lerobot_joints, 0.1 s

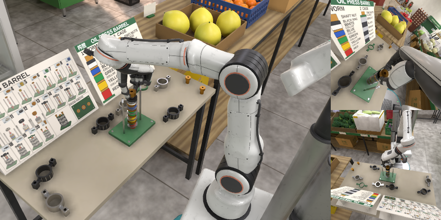R joints 4 4 101 -66 95 73, 538 -171 214, 0 0 -100, -12 -99 0, 15, tips 22 41 176, 22 90 178, 10 64 89, -14 61 80, -31 59 72. Torso joints 406. Base. Camera 73 635 959, 27 -69 -67, -91 -41 6
{"j1.pos": 4.4, "j2.pos": 4.3, "j3.pos": 101.1, "j4.pos": -66.2, "j5.pos": 94.5, "j6.pos": 73.1, "grip.pos": 11, "thumb_x.pos": 22.1, "thumb_y.pos": 40.6, "thumb_z.pos": 176.2, "index_x.pos": 21.6, "index_y.pos": 89.8, "index_z.pos": 177.8, "middle_x.pos": 9.7, "middle_y.pos": 63.5, "middle_z.pos": 89.1, "ring_x.pos": -14.1, "ring_y.pos": 60.8, "ring_z.pos": 79.8, "little_x.pos": -31.2, "little_y.pos": 59.3, "little_z.pos": 72.3, "t1.pos": 406.0, "forward.pos": 0.0, "left.pos": 0.0, "turn_left.pos": 0.0}

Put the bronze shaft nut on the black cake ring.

{"j1.pos": 4.6, "j2.pos": 11.6, "j3.pos": 92.4, "j4.pos": -70.3, "j5.pos": 111.0, "j6.pos": 78.6, "grip.pos": 0, "thumb_x.pos": 25.8, "thumb_y.pos": 66.8, "thumb_z.pos": 168.3, "index_x.pos": 26.0, "index_y.pos": 64.2, "index_z.pos": 169.6, "middle_x.pos": 9.6, "middle_y.pos": 62.7, "middle_z.pos": 89.1, "ring_x.pos": -14.3, "ring_y.pos": 60.5, "ring_z.pos": 80.0, "little_x.pos": -30.4, "little_y.pos": 58.9, "little_z.pos": 72.2, "t1.pos": 406.0, "forward.pos": 0.2, "left.pos": 0.1, "turn_left.pos": 0.0}
